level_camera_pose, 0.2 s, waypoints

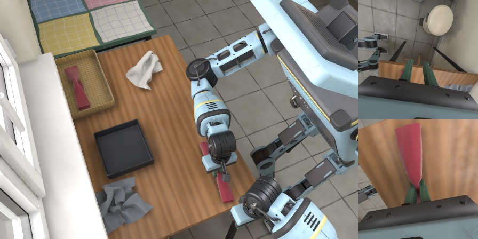R 139 1132 542, 1 100 0, -93 1 -38, 9. L 195 1014 321, -8 100 -3, -92 -8 -38, 26. Base. Camera 1148, 0 83 56, 100 0 0
R535783385501600500407501462009 L549753330492600497408492462026 B500500500

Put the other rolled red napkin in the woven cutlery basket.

R534779386501600500407501462008
